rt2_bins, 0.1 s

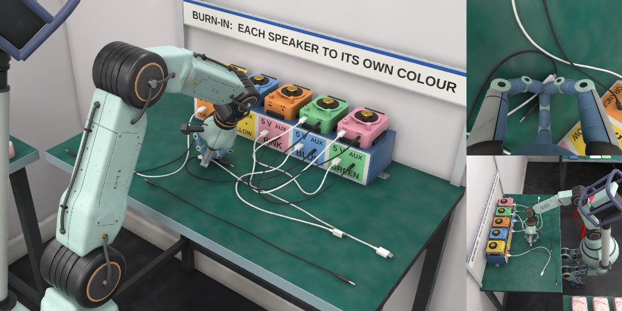R 469 99 13, 3 44 -90, 90 37 21, 1, tips 0 -10 132, 5 3 130, -8 5 132. Base. Camera -481 -704 828, 67 50 -54, 60 -80 1

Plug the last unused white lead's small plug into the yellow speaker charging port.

0 128 127 134 128 128 128 255 128 128 128 128 128 128 128 128 128 128 128 128
